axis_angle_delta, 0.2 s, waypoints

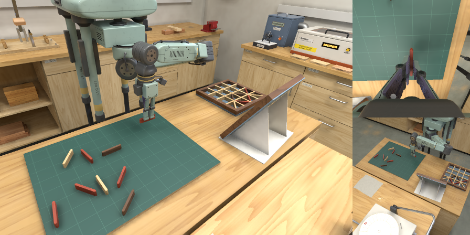R 514 -72 84, 1 0 -100, -100 2 -1, 7. Base. Camera 1146 -441 548, -65 53 -55, 61 79 4

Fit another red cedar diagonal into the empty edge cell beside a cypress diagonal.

position: 0.5 5.6 0.0; rotation: 0.08 0.07 -1.00 5.0; gripper: 0.0
base: 0.0 0.0 0.0
